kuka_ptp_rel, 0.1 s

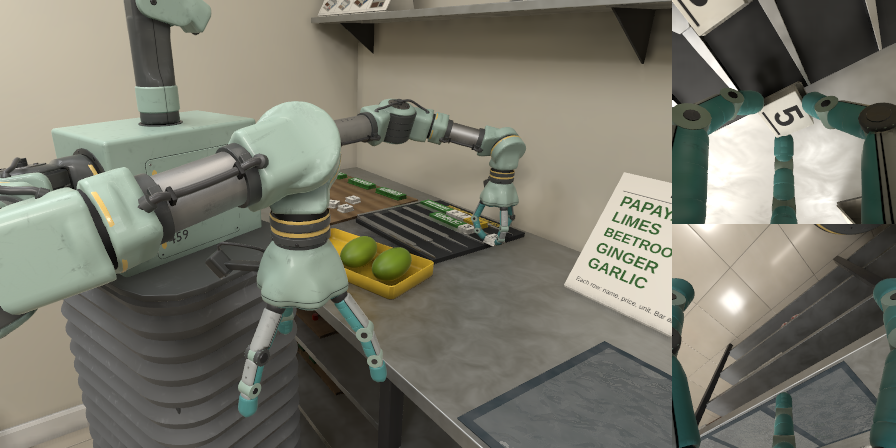R joints 100 31 -82 110 -120 123 129, 440 -110 188, 0 0 -100, 0 100 0, 142, tips 0 -82 147, 71 41 147, -71 41 147. L joints -48 97 29 58 -102 91 15, 331 737 40, 0 0 -100, 32 95 0, 37, tips 0 25 146, 23 -14 146, -24 -14 146. Torso joints 343. Base. Camera 749 -432 523, -59 72 -36, 77 63 0

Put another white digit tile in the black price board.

L: PTP_REL {A1 2.10, A2 -1.36, A3 -0.20, A4 0.45, A5 -2.48, A6 1.45, A7 -0.74}
L: GRIP(22.3)
